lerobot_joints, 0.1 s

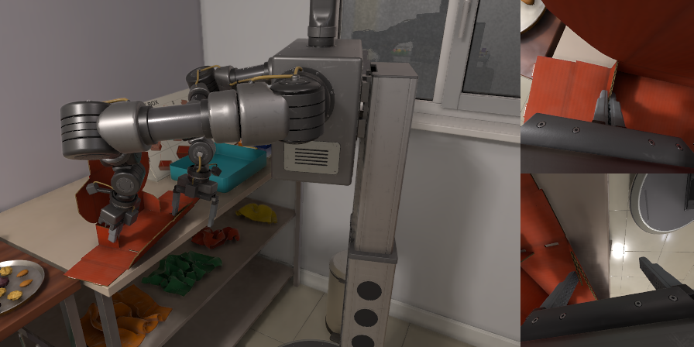R joints 80 6 -109 111 -68 -27 108, 405 -16 39, 16 16 -97, -98 12 -14, 110. L joints 87 18 -118 94 -53 -26 -24, 578 135 41, 39 -5 -92, -13 -99 0, 2. Torso joints 819. Base. Camera -32 982 649, 20 -89 -40, -98 -22 -1
{"right_j1.pos": 80.2, "right_j2.pos": 6.5, "right_j3.pos": -108.5, "right_j4.pos": 111.1, "right_j5.pos": -67.7, "right_j6.pos": -26.8, "right_j7.pos": 107.8, "right_grip.pos": 100, "left_j1.pos": 86.8, "left_j2.pos": 18.0, "left_j3.pos": -117.7, "left_j4.pos": 94.4, "left_j5.pos": -52.6, "left_j6.pos": -26.0, "left_j7.pos": -23.7, "left_grip.pos": 2, "t1.pos": 819.3, "forward.pos": 0.0, "left.pos": 0.0, "turn_left.pos": 0.0}

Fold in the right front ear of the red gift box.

{"right_j1.pos": 80.0, "right_j2.pos": 7.0, "right_j3.pos": -108.4, "right_j4.pos": 109.4, "right_j5.pos": -66.9, "right_j6.pos": -25.9, "right_j7.pos": 105.7, "right_grip.pos": 100, "left_j1.pos": 85.3, "left_j2.pos": 17.3, "left_j3.pos": -118.2, "left_j4.pos": 90.8, "left_j5.pos": -50.7, "left_j6.pos": -24.6, "left_j7.pos": -26.7, "left_grip.pos": 0, "t1.pos": 818.2, "forward.pos": 0.0, "left.pos": 0.0, "turn_left.pos": 0.0}
